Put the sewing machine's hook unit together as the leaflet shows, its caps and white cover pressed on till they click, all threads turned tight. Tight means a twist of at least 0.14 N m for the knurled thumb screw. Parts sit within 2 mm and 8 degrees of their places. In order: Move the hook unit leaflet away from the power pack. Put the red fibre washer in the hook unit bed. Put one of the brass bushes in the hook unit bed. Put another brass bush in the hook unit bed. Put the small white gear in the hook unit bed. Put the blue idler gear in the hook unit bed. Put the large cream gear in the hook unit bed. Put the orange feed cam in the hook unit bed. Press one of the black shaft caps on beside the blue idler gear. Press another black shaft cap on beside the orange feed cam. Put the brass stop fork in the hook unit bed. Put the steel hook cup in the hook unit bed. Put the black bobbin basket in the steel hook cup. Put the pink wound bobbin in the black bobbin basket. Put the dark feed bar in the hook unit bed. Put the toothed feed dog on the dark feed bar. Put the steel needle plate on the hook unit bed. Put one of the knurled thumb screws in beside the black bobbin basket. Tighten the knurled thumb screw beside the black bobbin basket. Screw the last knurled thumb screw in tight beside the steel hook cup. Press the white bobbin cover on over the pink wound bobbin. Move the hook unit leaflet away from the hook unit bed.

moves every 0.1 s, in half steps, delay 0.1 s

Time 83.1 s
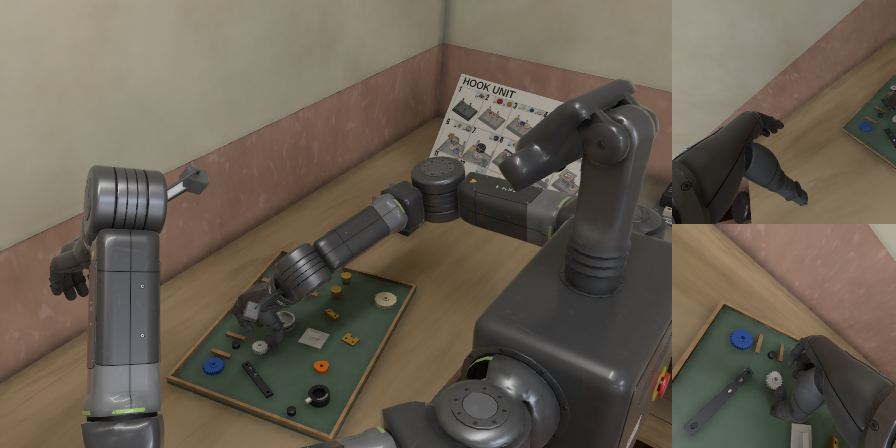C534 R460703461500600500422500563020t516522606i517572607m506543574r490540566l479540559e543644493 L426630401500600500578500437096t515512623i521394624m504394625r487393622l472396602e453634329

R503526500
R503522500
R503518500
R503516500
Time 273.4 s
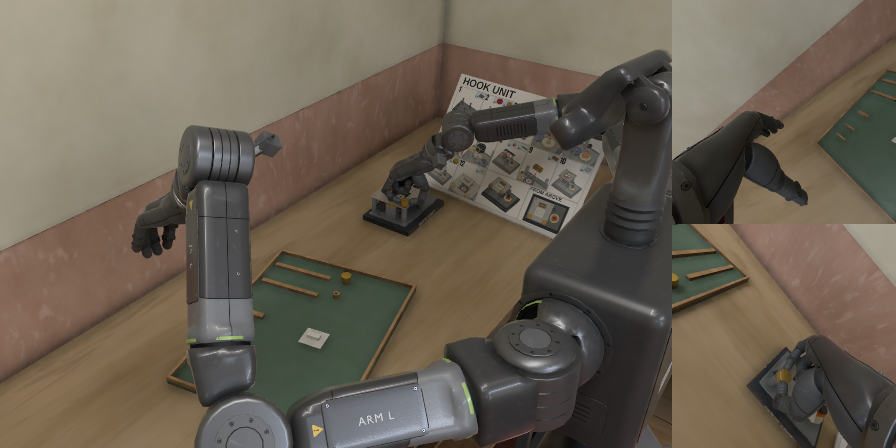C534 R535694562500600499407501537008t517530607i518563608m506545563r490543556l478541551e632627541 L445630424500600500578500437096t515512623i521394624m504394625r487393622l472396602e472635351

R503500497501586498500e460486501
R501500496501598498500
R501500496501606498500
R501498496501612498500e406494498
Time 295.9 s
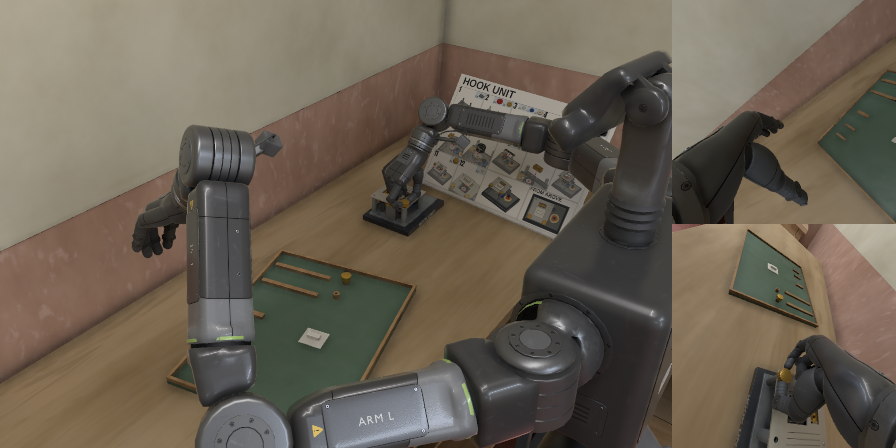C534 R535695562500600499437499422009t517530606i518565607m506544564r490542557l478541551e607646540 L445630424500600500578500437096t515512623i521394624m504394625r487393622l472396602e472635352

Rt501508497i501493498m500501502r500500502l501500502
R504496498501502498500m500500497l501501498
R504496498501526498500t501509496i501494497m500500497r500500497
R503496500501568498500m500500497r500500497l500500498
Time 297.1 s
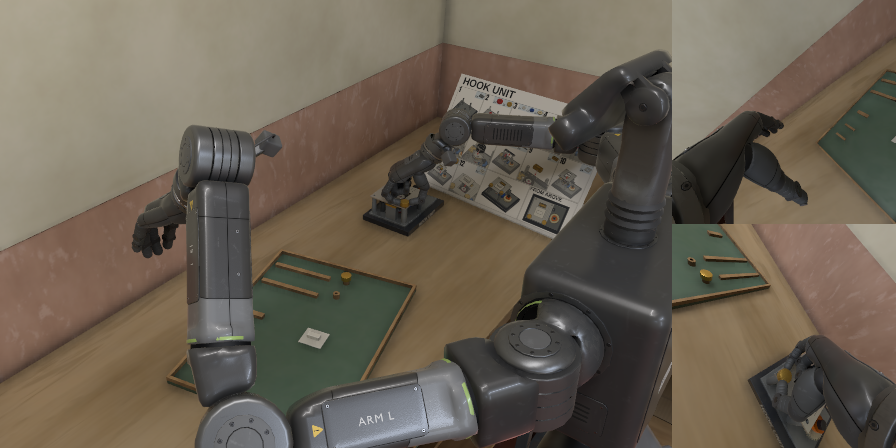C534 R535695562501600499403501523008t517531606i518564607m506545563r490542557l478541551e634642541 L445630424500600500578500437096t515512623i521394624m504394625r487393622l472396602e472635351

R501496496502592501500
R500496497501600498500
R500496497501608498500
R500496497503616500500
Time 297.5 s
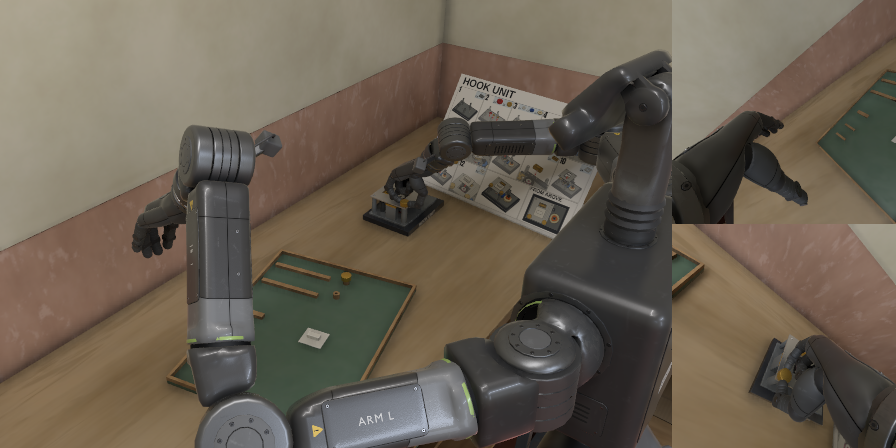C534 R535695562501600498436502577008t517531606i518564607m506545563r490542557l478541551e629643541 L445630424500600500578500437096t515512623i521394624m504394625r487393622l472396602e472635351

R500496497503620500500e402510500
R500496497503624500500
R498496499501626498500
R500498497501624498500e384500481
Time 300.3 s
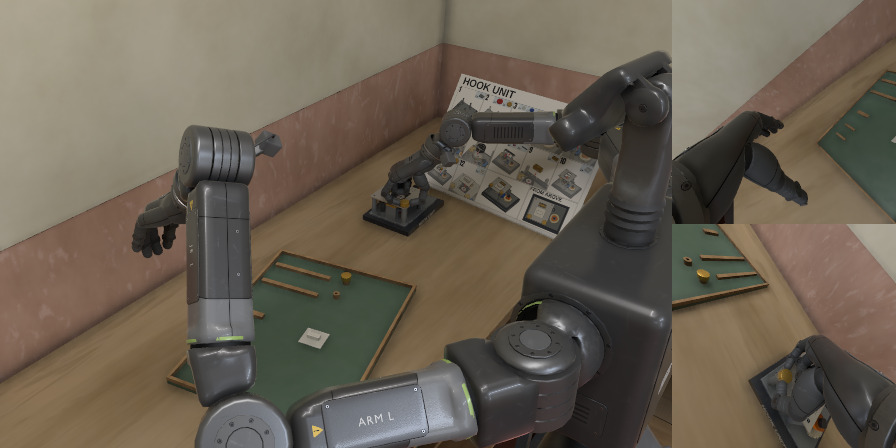C534 R535695562502600500400502497010t518530606i518565607m506545563r490542557l478541551e631640541 L445630424500600500578500437096t515512623i521394624m504394625r487393622l472396602e472635351

R500498500499392502500
R500500497497384500500
R500498497499380502500i500501501m500499506r500499504l501499504
R499498494500408500500t500503499i500498500m500499510r500498508l501498508
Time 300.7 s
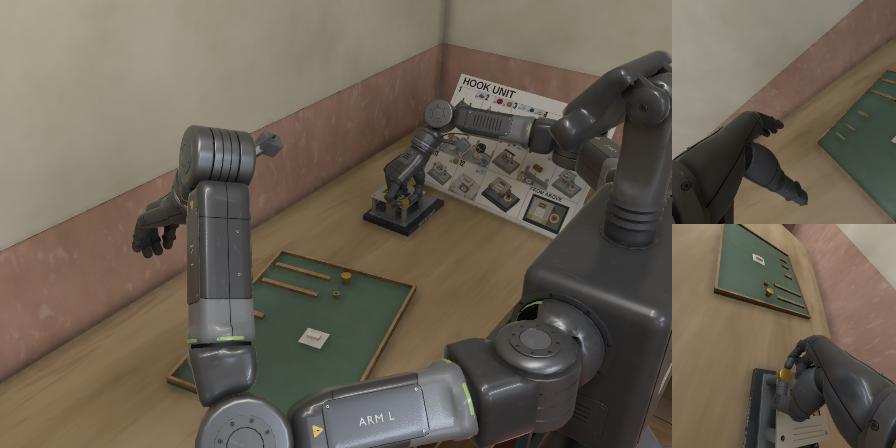C534 R535695562500600499427500432009t517530606i518565607m506545563r490542557l478541551e611646541 L445630424500600500578500437096t515512623i521394624m504394625r487393622l472396602e472635351

Rt501506498i501495499m500499506r500499505l501499505
R503496497501492498500t501508496i501493497m500500498r500501499l500501499
R503496497500504497500i501495498m500500497r500500497l501501497
R501498498500536497500t501508497i501494498m500500497r500500497
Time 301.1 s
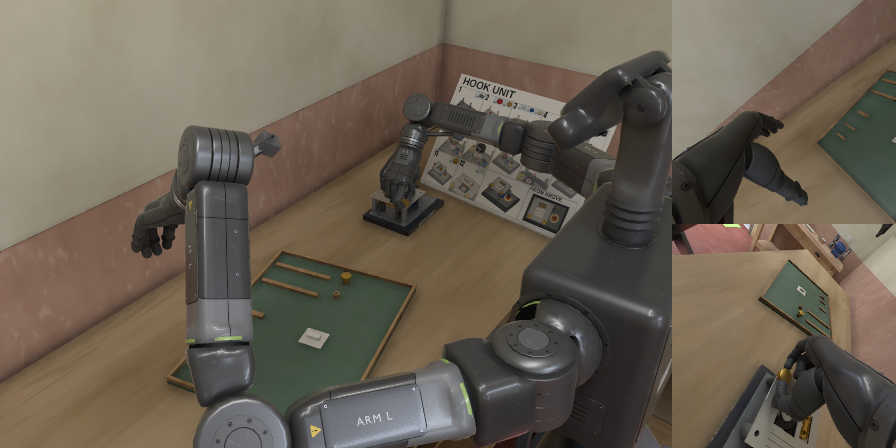C534 R535695562500600499449499414007t518531606i518563607m506543569r490541561l478540555e605646540 L445630424500600500578500437096t515512623i521394624m504394625r487393622l472396602e472635351

R501498498501580498500m500500497r500501497l500501498
R504496498503610500500r500501497
R504496498501616498500m500500497l500501498e618490503
R503498497500610500500m500501498r500501498l500501498
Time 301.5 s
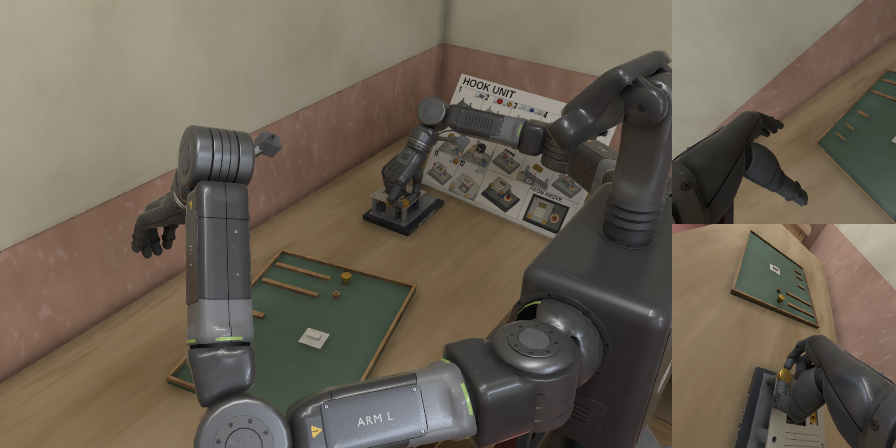C534 R535695562501600500413501451007t517531607i518563607m506544565r490542558l478541553e624647541 L445630424500600500578500437096t515512623i521394624m504394625r487393622l472396602e472635351

R501498498500600500500
R500498497502594501500
R500498497502590501500
R501498496501588498500
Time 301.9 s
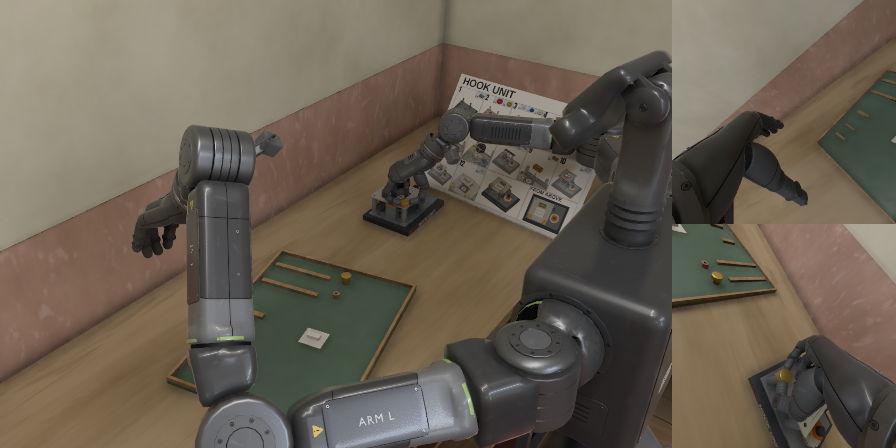C534 R535695562501600499401501515008t517531607i518563607m506544564r490542557l478542551e634644541 L445630424500600500578500437096t515512623i521394624m504394625r487393622l472396602e472635351

R501498496501590498500
R500498497501596498500
R500498497503602500500
R501498498503610497500
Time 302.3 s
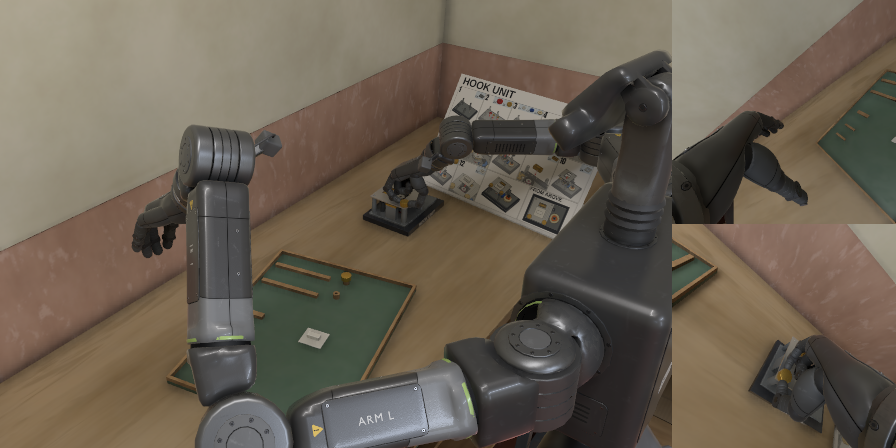C534 R535695562500600498428501569008t517531607i518564607m506544564r490542557l478542551e631644541 L445630424500600500578500437096t515512623i521394624m504394625r487393622l472396602e472635352

R500498497503618497500
R500498497503624497500e393510498
R500498497503626497500
R501498498503626497500e382508484
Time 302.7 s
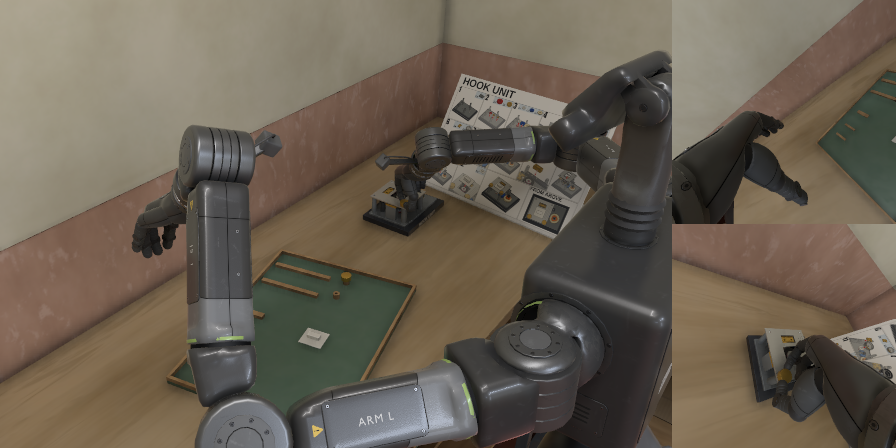C534 R535695562500600499497501600008t517531606i518564607m506544564r490542557l478542551e613646541 L445630424500600500578500437096t515512623i521394624m504394625r487393622l472396602e472635352

R500498497501626496500m500501499r500501499e384490478
R500498497501594496500t501504499i501497499e414472482
R501496498503550497500t500499500i500500501m500499500r500499500
R503498500501512498500i500501500m500499501r500499501e488482498
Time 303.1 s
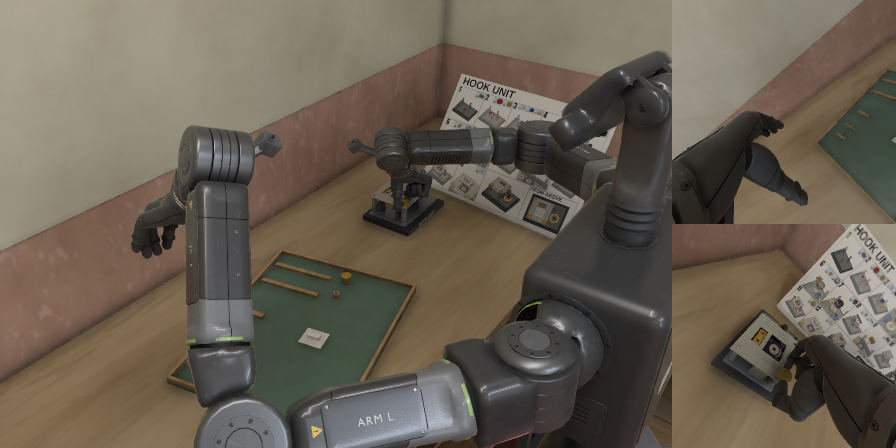C534 R535695562500600499563501577008t517532606i518564607m506545563r490543556l478542551e597644538 L445630424500600500578500437096t515512623i521394624m504394625r487393622l472396602e472635351

R503498500500498500500
R503498500500468500500
R503496500500424500500i500499500
R504496501500390500500
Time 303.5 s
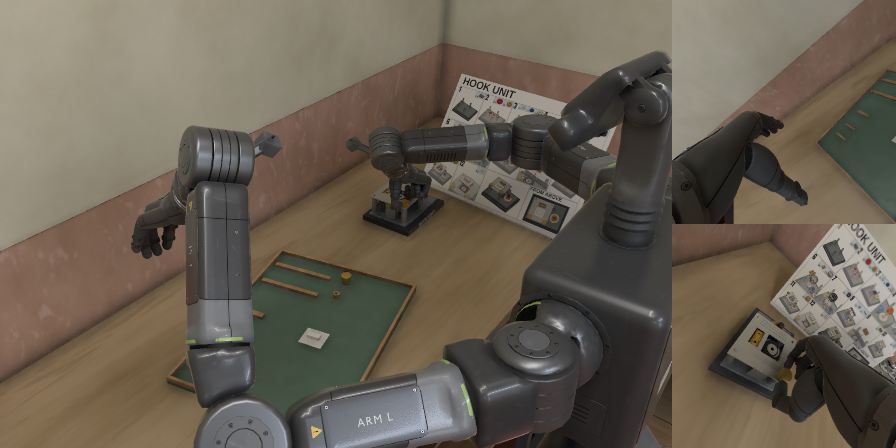C534 R535695562500600499554500584009t517530606i518566608m506544564r490542557l478542551e602642539 L445630424500600500578500437096t515512623i521394624m504394625r487393622l472396602e472635351

R504496501500378500500e609482519
R503498500499378502500
R502498501499376502500
R502498501499380502500i500499499
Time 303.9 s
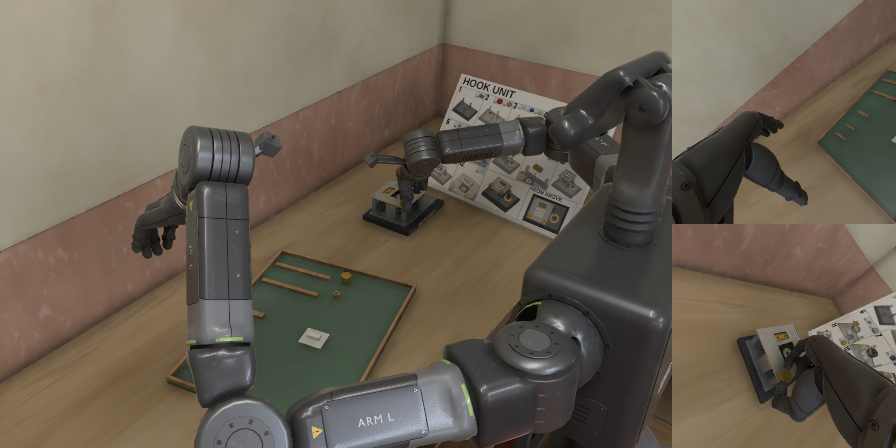C534 R535695562501600499477501597009t517530606i518565608m506544564r490542557l478542551e622640542 L445630424500600500578500437096t515512623i521394624m504394625r487393622l472396602e472635351

R502498501500388503500e576492495
R502498501500396503500
R502496501497404503500
R502496501497412503500
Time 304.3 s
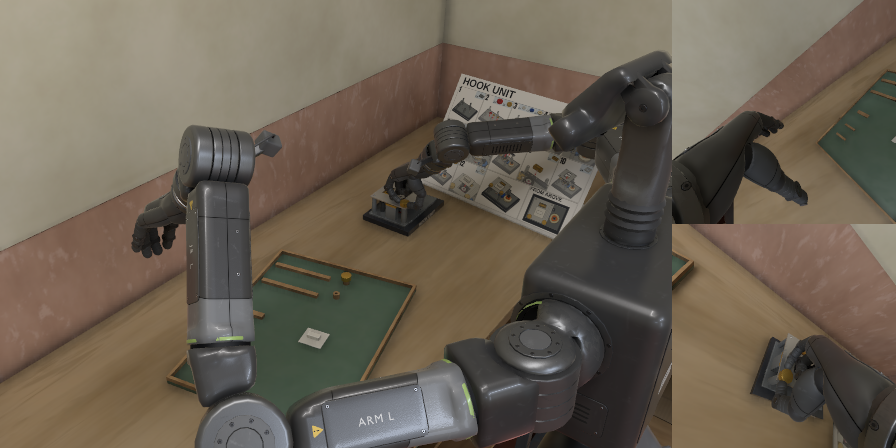C534 R535695562502600500417502556009t517530606i518565607m506544564r490542557l478542551e634639541 L445630424500600500578500437096t515512623i521394624m504394625r487393622l472396602e472635351

R500496500497416503500
R500498500500416503500i500499500
R499496502500416503500
R499496502499410502500e449536502
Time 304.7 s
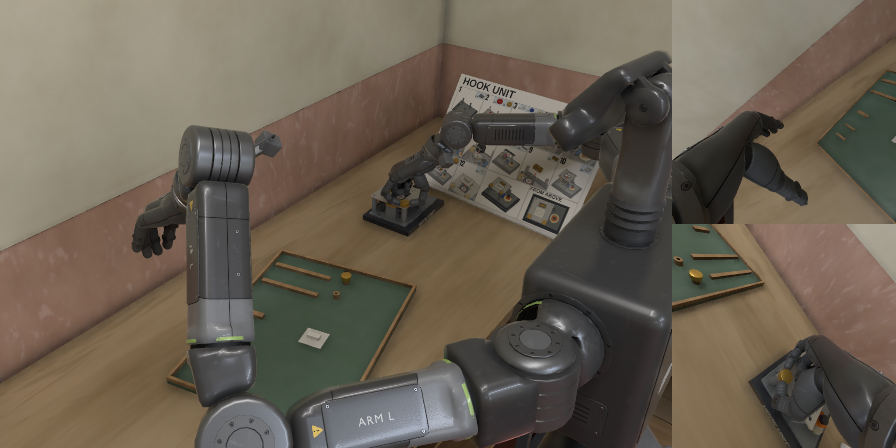C534 R535695562501600500400501502009t517530607i518565607m506544564r490542557l478542551e632641541 L445630424500600500578500437096t515512623i521394624m504394625r487393622l472396602e472635351

R500498500500398500500
R500500497500386500500
R500498497500378500500
R501498496497394500500t500502499i500498500m500499510r500498509l501497508
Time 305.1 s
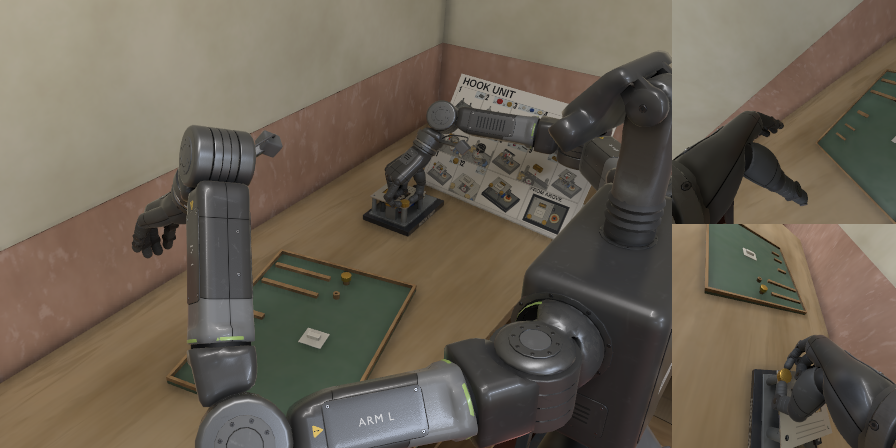C534 R535695562501600500422500438009t517530607i518564607m506544564r490542557l478542551e614646541 L445630424500600500578500437096t515512623i521394624m504394625r487393622l472396602e472635352

R501496496497438500500t501505498i501496499m500499508r500498507l501497506
Rt500508496i501493497m500500502r500500502l501499502
R504496498503500497500t500509496m500500497r500500497
R503498497503522497500m500500497r500500497l501501498
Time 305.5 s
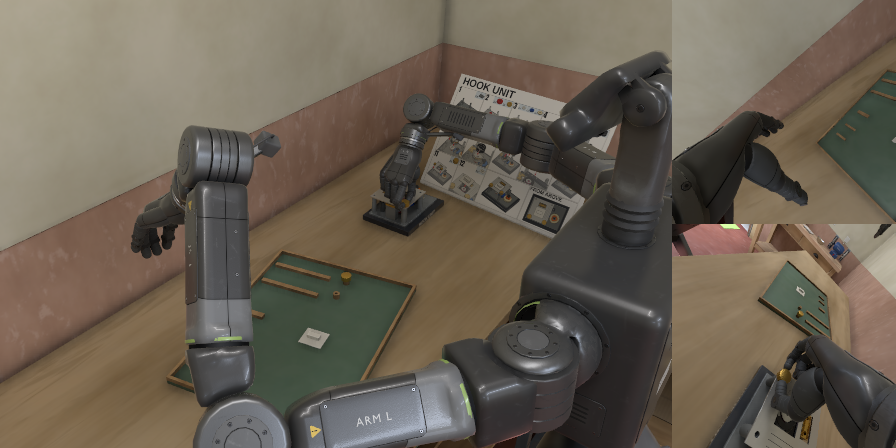C534 R535695562500600498450498413008t518530606i518563607m506543570r490541562l479539556e604646540 L445630424500600500578500437096t515512623i521394624m504394625r487393622l472396602e472635351

R503498500503564497500m500500497r500500497l500501498
R503498500501598498500m500500497l500500498
R503496500502610501500m500500497r500501497l500500498e619494506
R503496500502610501500m500500497l500501498
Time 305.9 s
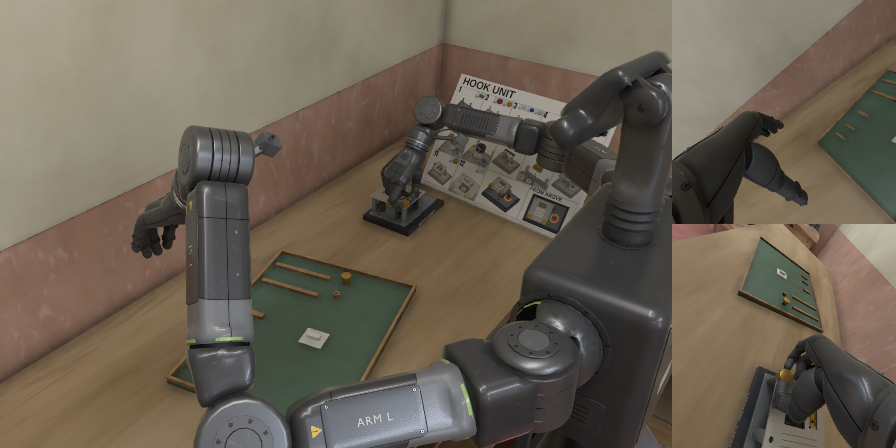C534 R535695562502600500423501436007t517531606i518563607m506543566r490541559l479540554e616647541 L445630424500600500578500437096t515512623i521394624m504394625r487393622l472396602e472635351

R501496498502602501500
R501496498502594501500t501508497m500501499r499501499l500501499
R501496498502590501500
R501498498500588500500
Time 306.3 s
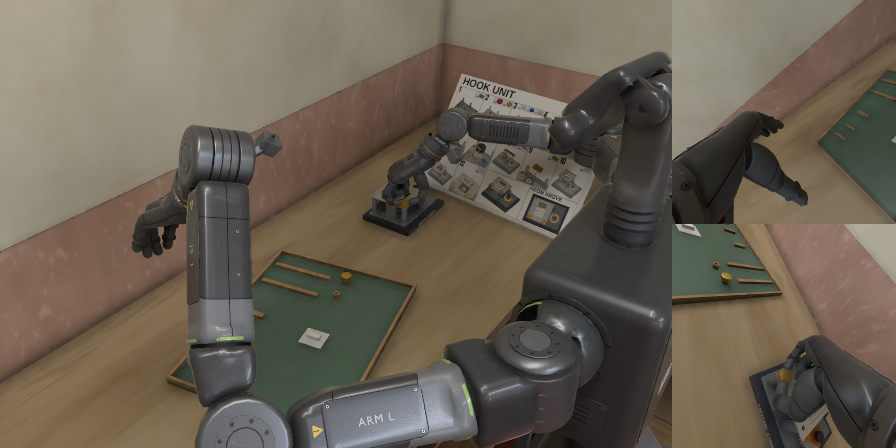C534 R535695562501600499400501507008t517531606i518563607m506544563r490542557l478541552e634643541 L445630424500600500578500437096t515512623i521394624m504394625r487393622l472396602e472635352

R501498498500588500500m500501499r500501499
R501498498501592498500
R501498498501600498500
R501498498501606498500
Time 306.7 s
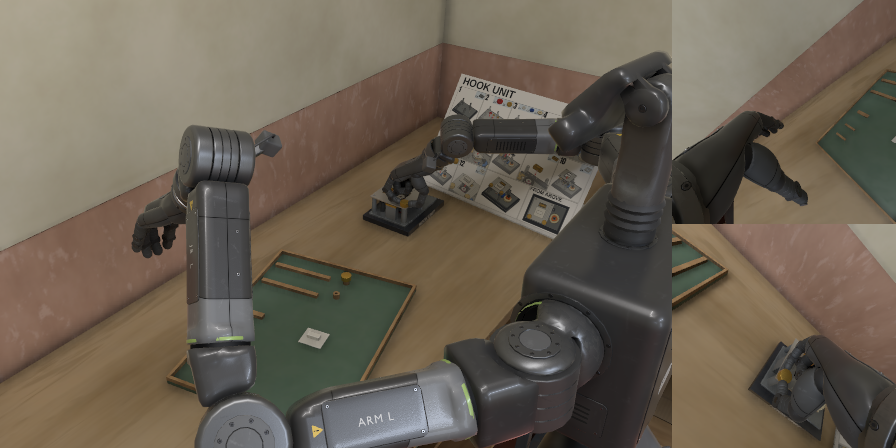C534 R535695562501600499422501563008t517531606i518564607m506545563r490543556l478542551e632643541 L445630424500600500578500437096t515512623i521394624m504394625r487393622l472396602e472635352

R501498498501614498500
R501498498503620497500e402510500
R501498498503624497500
R501498498503626497500
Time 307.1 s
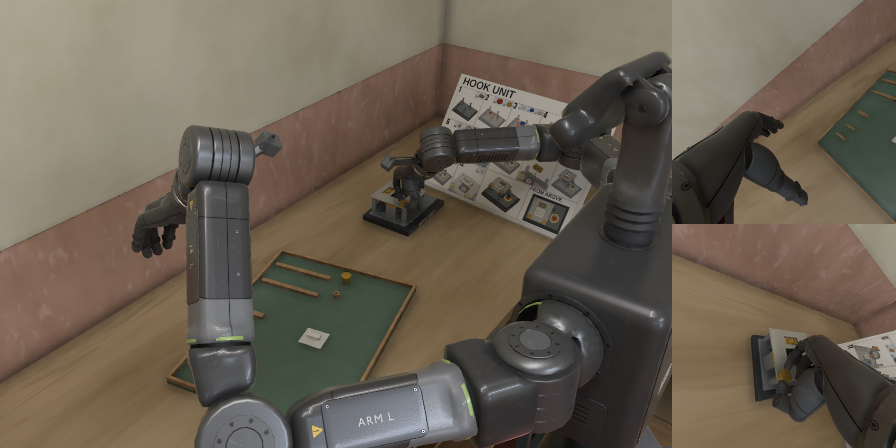C534 R535695562500600499487501599008t517531606i518564607m506545563r490543556l478542551e615646541 L445630424500600500578500437096t515512623i521394624m504394625r487393622l472396602e472635351

R500498497501624496500e384502481
R503498497500614497500e397478481
R503496497500574497500
hold
